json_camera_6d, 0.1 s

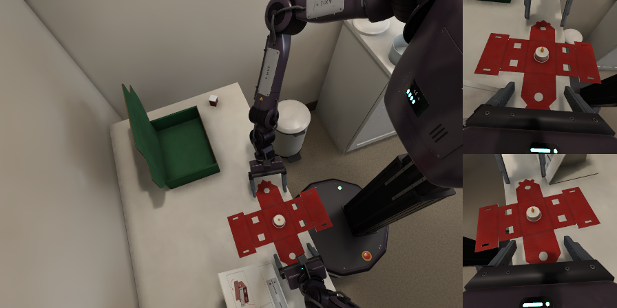R 137 133 977, 16 92 37, -98 17 1, 99. L 200 321 882, -12 -25 96, 95 -30 5, 103. Base. Camera 994, -9 -43 -90
{"right": {"position": [0.137, 0.133, 0.977], "rotation": [0.052, 0.362, -0.931, -0.985, 0.172, 0.012], "gripper": 0.099}, "left": {"position": [0.200, 0.321, 0.882], "rotation": [-0.282, -0.920, -0.271, 0.951, -0.304, 0.045], "gripper": 0.103}, "base": [0.000, 0.000, 0.000]}

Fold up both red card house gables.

{"right": {"position": [0.133, 0.127, 0.985], "rotation": [0.129, 0.349, -0.928, -0.962, 0.270, -0.032], "gripper": 0.099}, "left": {"position": [0.200, 0.321, 0.884], "rotation": [-0.276, -0.921, -0.275, 0.952, -0.301, 0.052], "gripper": 0.100}, "base": [0.000, 0.000, 0.000]}
